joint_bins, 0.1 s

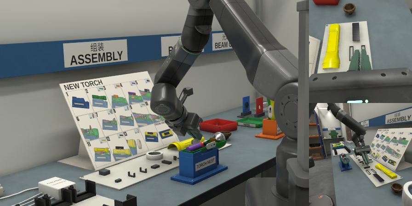R joints -36 58 71 116 -53 113, 623 250 867, 62 -44 -65, -58 -82 1, 4. Torso joints 478. Base. Camera -919 222 1240, 98 11 -16, 10 -99 -4

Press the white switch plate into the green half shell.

123 120 140 128 126 134 0 128 128 128 128
